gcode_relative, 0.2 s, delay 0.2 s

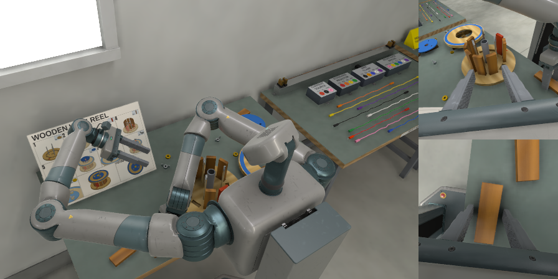R 266 229 866, -1 19 -98, 100 1 0, 63. L 523 183 1085, -44 -75 -50, -87 50 0, 58. Base. Camera -363 559 2115, 57 -43 -69, -54 -84 8

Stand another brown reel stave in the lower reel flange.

T1 G91 G1 X0.0 Y0.0 Z0.0 A0.0 B0.0 C0.0 S29.8
